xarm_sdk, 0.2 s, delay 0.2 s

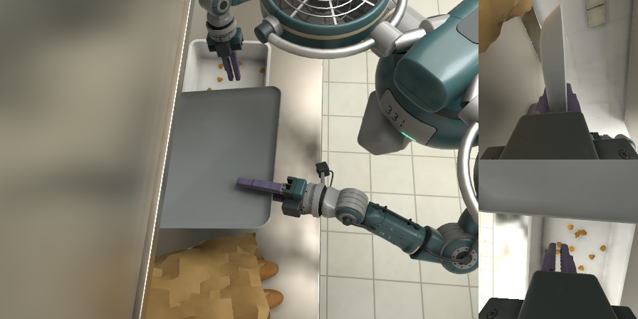R 242 -414 1051, 6 25 -97, 70 -70 -14, 7. L 438 -137 1135, 52 -82 -22, -3 -28 96, 18. Camera 620 149 2055, -21 -34 -92, -76 64 -6
right.set_servo_cartesian([241.5, -413.8, 1050.6, -171.7, -12.6, 43.2])
right.set_gripper_position(74)
left.set_servo_cartesian([437.6, -136.7, 1135.0, 103.0, -9.6, 30.3])
left.set_gripper_position(188)

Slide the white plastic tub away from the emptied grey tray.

right.set_servo_cartesian([208.2, -406.5, 1039.7, -179.8, -2.8, 44.0])
right.set_gripper_position(90)
left.set_servo_cartesian([397.6, -50.2, 1120.5, 96.8, -4.9, 34.8])
left.set_gripper_position(125)
